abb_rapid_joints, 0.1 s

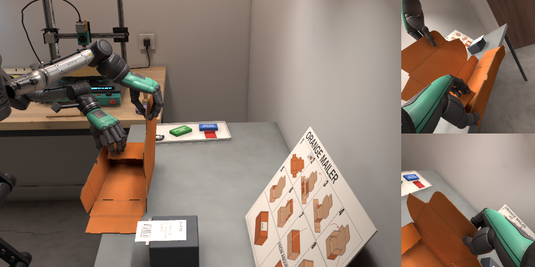R joints 95 30 -88 91 56 -68 57, 598 -42 1097, 11 -1 -99, 98 17 11, 0, tips 14 39 122, 20 52 124, 5 49 124, -10 46 120, -27 61 108. L joints 14 36 -27 118 45 -55 -8, 452 77 927, 19 -18 -97, -67 69 -26, 51, tips 18 -13 125, 21 -76 125, 4 -83 125, -13 -83 122, -28 -79 109. Torso joints 329. Base. Camera 691 -1222 1571, 4 91 -41, 100 -4 -1
T_ROB_R: MoveAbsJ [94.7,30.2,-88.0,90.5,55.9,-68.0,56.5], vmax, fine, tool0;
T_ROB_R: g_MoveTo 0.0;
T_ROB_R: Set_thumb [14.1,38.6,122.3];
T_ROB_R: Set_index [20.4,52.1,124.3];
T_ROB_R: Set_middle [5.2,48.7,123.7];
T_ROB_R: Set_ring [-10.3,45.7,120.2];
T_ROB_R: Set_little [-27.1,61.0,108.4];
T_ROB_L: MoveAbsJ [13.6,36.3,-27.4,117.9,44.8,-54.7,-8.0], vmax, fine, tool0;
T_ROB_L: g_MoveTo 51.2;
T_ROB_L: Set_thumb [17.7,-13.3,124.6];
T_ROB_L: Set_index [20.7,-75.8,125.3];
T_ROB_L: Set_middle [4.3,-83.1,125.2];
T_ROB_L: Set_ring [-12.5,-83.5,121.8];
T_ROB_L: Set_little [-27.8,-79.3,109.4];
Set_torso [328.9];
Set_base [0.0,0.0,0.0];

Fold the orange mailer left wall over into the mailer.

T_ROB_R: MoveAbsJ [94.4,30.0,-88.3,90.4,55.6,-67.9,56.8], vmax, fine, tool0;
T_ROB_R: Set_thumb [11.3,67.3,107.8];
T_ROB_R: Set_index [20.0,38.1,117.9];
T_ROB_R: Set_middle [5.4,38.2,117.3];
T_ROB_R: Set_ring [-9.8,38.6,115.1];
T_ROB_R: Set_little [-26.9,61.7,108.9];
T_ROB_L: MoveAbsJ [5.0,40.4,-23.3,119.8,53.8,-38.5,-17.0], vmax, fine, tool0;
T_ROB_L: g_MoveTo 48.7;
T_ROB_L: Set_thumb [15.3,-15.9,124.5];
T_ROB_L: Set_index [20.7,-77.3,125.3];
T_ROB_L: Set_middle [4.4,-79.8,125.3];
T_ROB_L: Set_ring [-12.2,-76.8,121.7];
T_ROB_L: Set_little [-27.9,-79.2,109.4];
Set_base [0.2,0.0,0.0];
